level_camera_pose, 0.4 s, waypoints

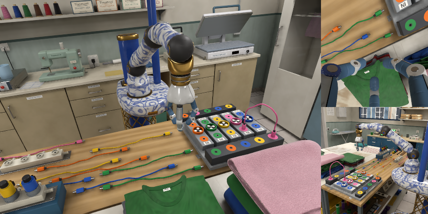R 47 369 546, 0 100 0, 76 1 -65, 36, tips 0 -26 147, 22 13 147, -22 13 146. Base. Camera 612, -3 48 88, 100 7 0
R512592387500600500576501435036t500500500i500500500m500500500 B500500500

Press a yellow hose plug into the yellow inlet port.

R497600391505600502575498434013t500513495i486492494m513492495
